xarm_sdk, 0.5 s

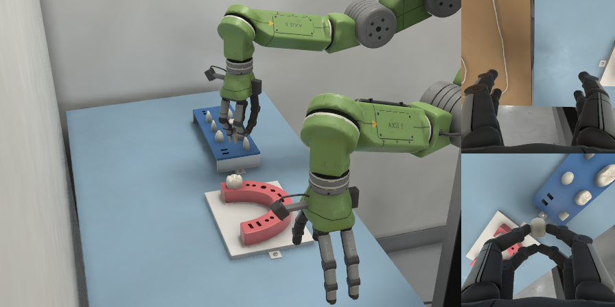R 485 -143 952, 1 -1 -100, -61 -79 0, 19, tips 18 -17 146, 18 18 146, -18 6 142, -18 -6 142. L 426 397 988, 0 0 -100, 14 -99 0, 126, tips 18 74 147, 18 -74 147, -18 -74 147, -18 74 147. Base. Camera 666 1193 1677, -10 -86 -51, -99 13 -2
right.set_servo_cartesian([485.3, -142.9, 952.0, 179.8, -0.5, -37.9])
right.set_gripper_position(131)
right.move_thumb(18.4, -17.1, 146.1)
right.move_index(18.4, 18.2, 146.0)
right.move_middle(-18.4, 6.0, 142.3)
right.move_ring(-18.4, -6.4, 142.5)
left.set_servo_cartesian([425.6, 397.4, 987.9, -179.9, 0.2, 8.0])
left.set_gripper_position(850)
left.move_thumb(18.4, 74.0, 146.6)
left.move_index(18.4, -74.1, 146.5)
left.move_middle(-18.4, -74.1, 146.5)
left.move_ring(-18.4, 74.1, 146.5)
base.move(0.0, 0.0, 0.0)

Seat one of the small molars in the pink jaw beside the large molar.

right.set_servo_cartesian([462.8, -37.2, 944.1, 180.2, -0.1, -20.3])
right.set_gripper_position(33)
right.move_thumb(18.4, -5.5, 141.5)
right.move_index(18.4, 1.4, 139.6)
right.move_middle(-18.4, 1.3, 139.8)
right.move_ring(-18.4, -1.5, 140.6)
left.set_servo_cartesian([425.6, 397.7, 987.8, -179.9, 0.2, 8.0])
base.move(0.0, 0.1, 0.0)
